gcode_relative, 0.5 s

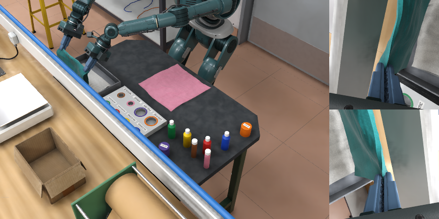R 766 -153 159, 68 9 -73, 73 1 68, 3. L 765 61 157, 68 -10 -73, -73 0 -68, 3. Base. Camera 1345 1301 1212, -45 -55 -71, -76 65 -1

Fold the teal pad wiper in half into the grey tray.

T1 G91 G1 X11.7 Y-0.2 Z-23.1 A0.0 B-1.4 C0.0 S5.5
T2 G91 G1 X11.6 Y0.2 Z-22.2 A0.0 B-1.1 C-0.1 S5.4
